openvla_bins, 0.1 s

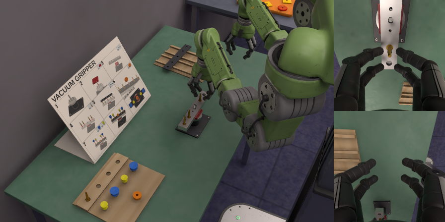R 316 -256 1638, -1 70 71, 89 33 -32, 47, tips 18 -32 146, 18 31 146, -18 31 146, -18 -32 146. L 141 -72 1503, 0 70 71, -89 -33 32, 22, tips 18 19 146, 18 -19 147, -18 -18 146, -18 18 146. Base. Camera 1130, 0 -70 -71

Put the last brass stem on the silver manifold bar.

128 128 128 128 128 128 95 128 128 128 128 128 128 128 128 128 128 128 128 128 122 122 128 128 128 45 128 128 128 128 128 128 128 128 128 128 128 128 128 128 128
